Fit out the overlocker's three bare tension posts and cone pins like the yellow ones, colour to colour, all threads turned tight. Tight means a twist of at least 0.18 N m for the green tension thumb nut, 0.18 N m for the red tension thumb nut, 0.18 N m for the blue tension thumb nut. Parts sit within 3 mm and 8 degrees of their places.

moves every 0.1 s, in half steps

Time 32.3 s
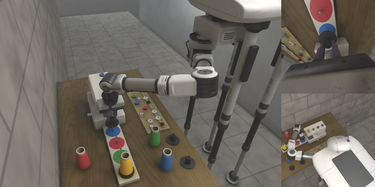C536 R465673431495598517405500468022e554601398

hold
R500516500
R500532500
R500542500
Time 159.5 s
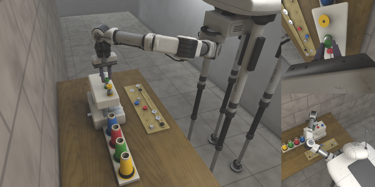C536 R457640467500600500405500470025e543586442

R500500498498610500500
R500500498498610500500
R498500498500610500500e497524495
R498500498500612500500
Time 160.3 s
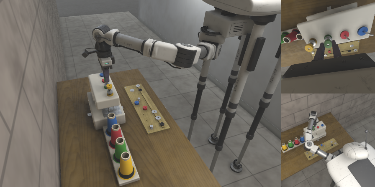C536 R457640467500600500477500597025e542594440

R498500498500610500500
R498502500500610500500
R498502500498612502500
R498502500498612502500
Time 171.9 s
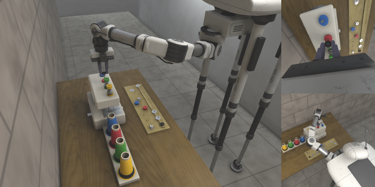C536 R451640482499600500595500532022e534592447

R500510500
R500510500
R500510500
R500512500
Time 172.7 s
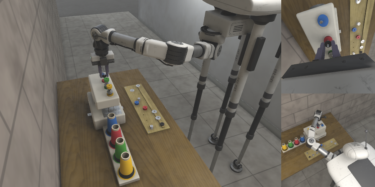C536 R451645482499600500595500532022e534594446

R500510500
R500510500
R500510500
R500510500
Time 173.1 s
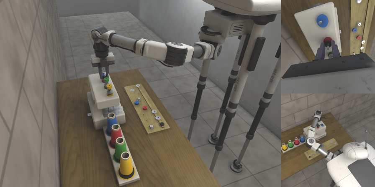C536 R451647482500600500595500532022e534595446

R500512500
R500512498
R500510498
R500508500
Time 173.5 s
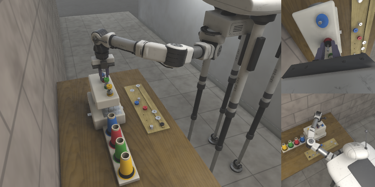C536 R451649482499600500595500532022e534597445

hold
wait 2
R500500500500500500510
hold
hold
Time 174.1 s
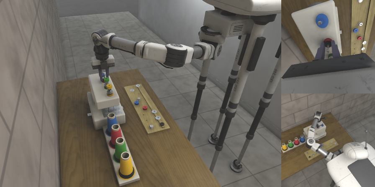C536 R451650482499600500595500532026e534597445

hold
hold
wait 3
R500476500
R500452500
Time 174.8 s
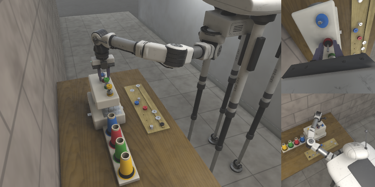C536 R451648482500600500595500532032e534596445

R500438502
R503440503500500500507
R511460512
R522482524
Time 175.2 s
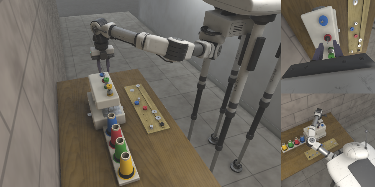C536 R452637483499600500595501532032e534590447

R531496538
R538502545
R538514545
R535530542
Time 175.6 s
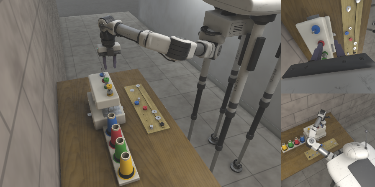C536 R460637492499600500595501532039e537589445

R538554545
R544572552
R544584554
R544586552
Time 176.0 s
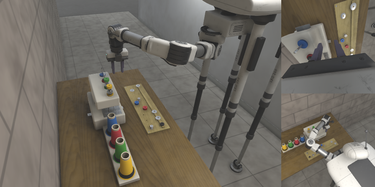C536 R469652503499600500595501532039e537594443

R543588550
R543588550
R541590548
R541588547
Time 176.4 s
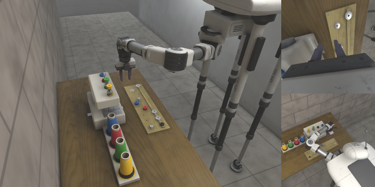C536 R478671513499600500595501532039e534601444

R538582545
R533570540500500498500
R524550528
R514532517
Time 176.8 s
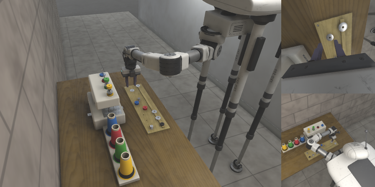C536 R485686522500600499595500532039e530608446

R506516509
R503504503
hold
hold
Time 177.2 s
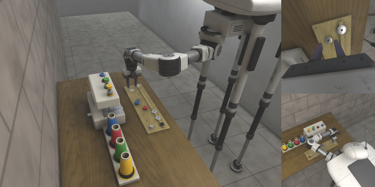C536 R486688523500600500595500532039e529609447

hold
R500516500
R500530500
R500532500
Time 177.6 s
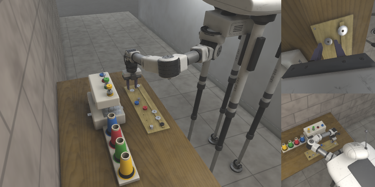C536 R486692523500600500595500532039e529611447

R500524500
R500518500
R500512500
R500506500
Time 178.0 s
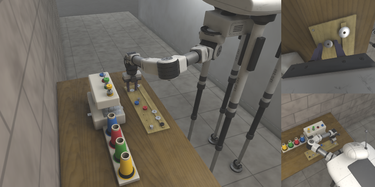C536 R486695523500600500595500532039e529613447

R500502500
hold
hold
R500502500500500500462
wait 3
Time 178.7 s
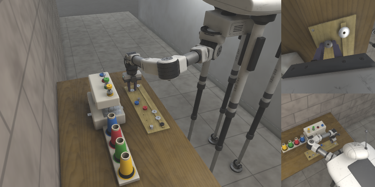C536 R486695523500600500595500532027e529613447

hold
hold
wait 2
R498478498e507496492
R494452493
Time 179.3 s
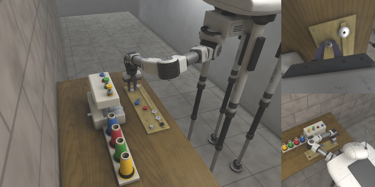C536 R486694523500600500595500532027e529613447

R481430478
R465420458
R457418450
R456416448
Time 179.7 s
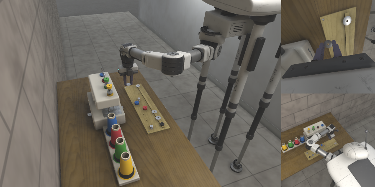C536 R480678515500600500595500532027e533605444

R454416446
R454416448
R454418448
R456418446
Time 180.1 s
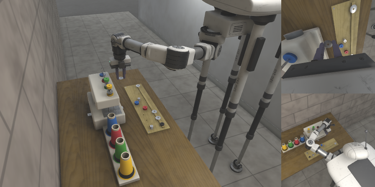C536 R470659504500600500595500532027e536597443

R456418446
R456418448
R459426453
R465438458
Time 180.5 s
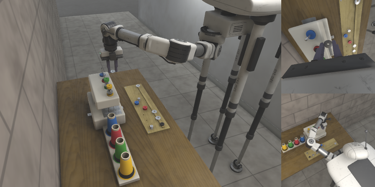C536 R461642493500600500595500532027e536591445

R471460467
R476478472500500502500
R473492469
R470500465
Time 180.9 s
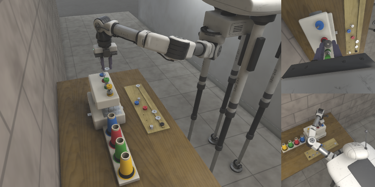C536 R454636486500600500595500532027e535589447

R478510474
R489514488
R495510497
hold
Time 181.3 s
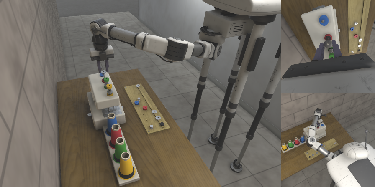C536 R451638483500600500595500532027e534591448

hold
hold
R502500500
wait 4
R500502500
R500506500
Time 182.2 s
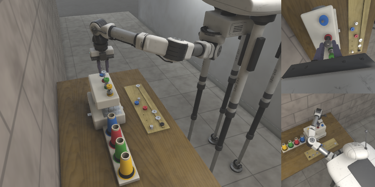C536 R451638483500600500595500532027e534591447

R500510500
R500510500
R500510500
R500510500
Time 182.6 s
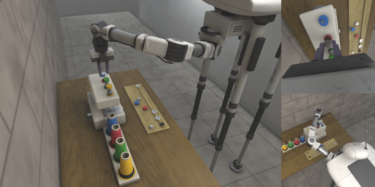C536 R451641483500600500595500532027e534592447

R500512500
R500512500
R500510500
R500510500
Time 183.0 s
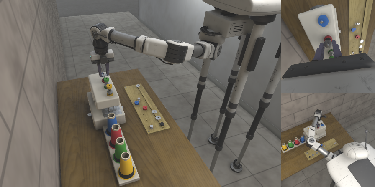C536 R451643483500600500595500532027e534593447

R500510500
R500510500
R500510500
R500512498
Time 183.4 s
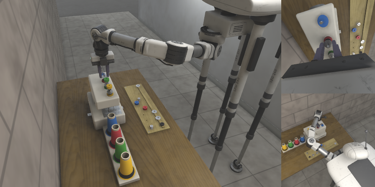C536 R451645483500600500595500532027e534594446

R500512498
R500510500
R500510502
R500510500
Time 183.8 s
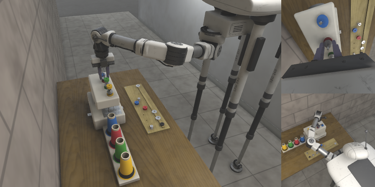C536 R451648483500600500595500532027e534595446

R500512500
R500508500
hold
hold
R500502500500500500510
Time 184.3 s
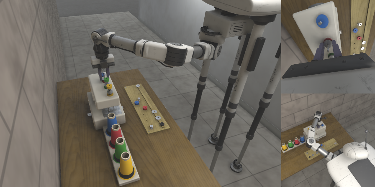C536 R451649483500600500595500532027e534596446

hold
hold
hold
hold
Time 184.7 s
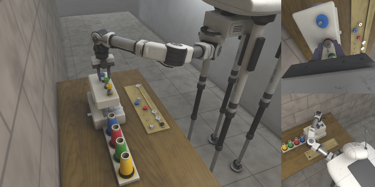C536 R451649483500600500595500532037e534596446

hold
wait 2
R500476500
R500450502
R511438512
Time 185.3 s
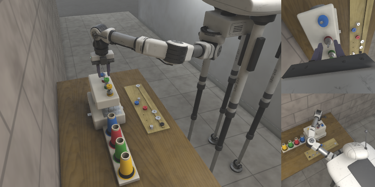C536 R452642483500600500595500532037e534593446

R522444526500500500503
R533466538
R538490545
R535508540
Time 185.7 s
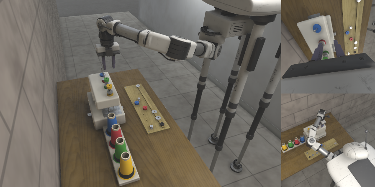C536 R459636491499600500595501532040e536589446

R530520535500500498503
R535540540
R544562552
R549572557
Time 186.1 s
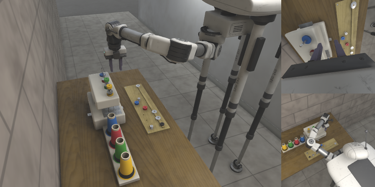C536 R467647501500600500595500532040e537591445

R552574561
R552576562
R552576562
R552576561
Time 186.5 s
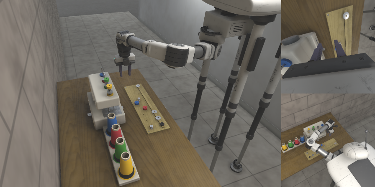C536 R478663514500600500595500532040e535596444

R552576561
R552576561
R552574561
R549568555
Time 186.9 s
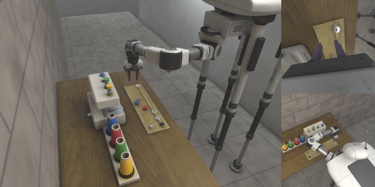C536 R490679527500600500595500532040e530602447

R543562548
R530544535e481530514
R519528522
R508512510
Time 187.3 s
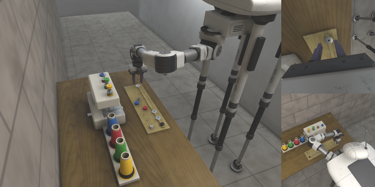C536 R496688533500600500595500532040e526608451

R503504503
hold
R500500500
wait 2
R500514500
R500528500
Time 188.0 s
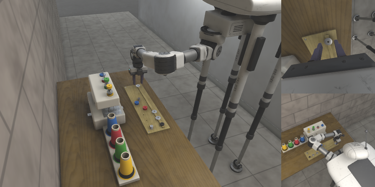C536 R496690534500600500595500532040e525609451

R500528500
R500520500
R500512500
R500504500
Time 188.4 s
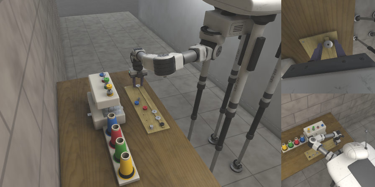C536 R496694534500600500595500532040e525611452

hold
R500498500500500500460
hold
R500500500
hold
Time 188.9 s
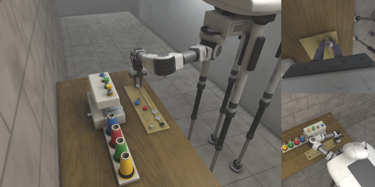C536 R496694534500600500595500532027e525611452

hold
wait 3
R497480495
R489458486
R473440469
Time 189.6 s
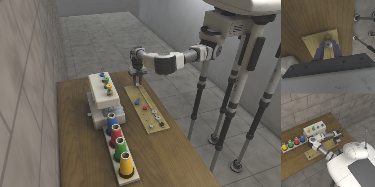C536 R495689532500600500595500532027e526609451

R457434452
R451430443
R449428441
R449430441
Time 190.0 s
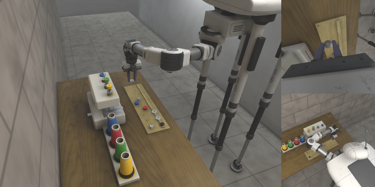C536 R485674521500600500595500532027e532601446

R449430441
R450430439
R449428441
R449430441
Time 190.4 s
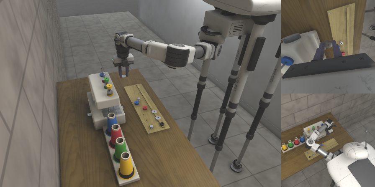C536 R475661510500600500595500532027e536595444

R449430441
R449430441
R451432443
R456440448
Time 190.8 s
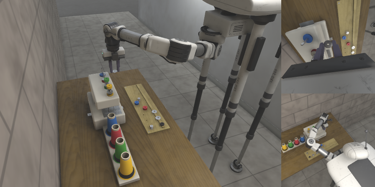C536 R463644496500600500595500532027e537590445

R462452455
R470468465
R476484472
R473494471
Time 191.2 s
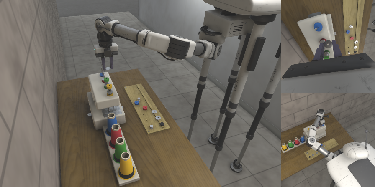C536 R456636488500600500595500532027e535588447

R471500467
R478510476
R489516488
R497512497
